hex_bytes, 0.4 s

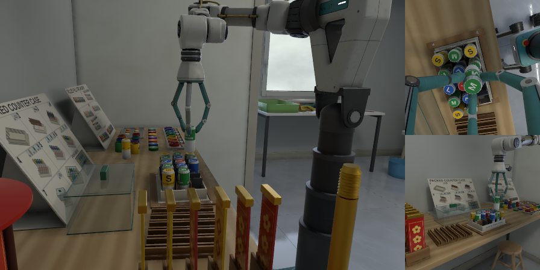R -34 177 880, 0 100 1, 83 0 -56, 27, tips 0 -20 198, 17 10 199, -17 10 199. Base. Camera 349, 0 21 98, 100 -2 0

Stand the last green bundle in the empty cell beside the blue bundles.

65C9EE836800800800EE1800800800800800800800800800800800800
